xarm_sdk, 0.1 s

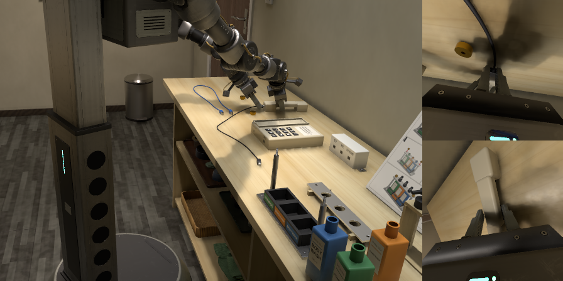R 754 -85 32, 54 20 -82, -49 -72 -50, 40. L 674 -29 24, 51 -34 -79, 56 83 0, 13. Base. Camera -656 -1218 615, 61 68 -40, 76 -65 5
right.set_servo_cartesian([753.6, -85.0, 31.8, -148.6, -16.5, -44.1])
right.set_gripper_position(311)
left.set_servo_cartesian([673.7, -29.0, 24.3, -180.0, 37.9, 146.1])
left.set_gripper_position(99)
base.move(0.0, 0.0, 0.0)

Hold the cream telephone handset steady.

right.set_servo_cartesian([750.4, -82.0, 29.6, -148.7, -16.4, -43.8])
right.set_gripper_position(234)
left.set_servo_cartesian([681.1, -34.0, 24.0, -180.0, 38.1, 146.1])
left.set_gripper_position(0)
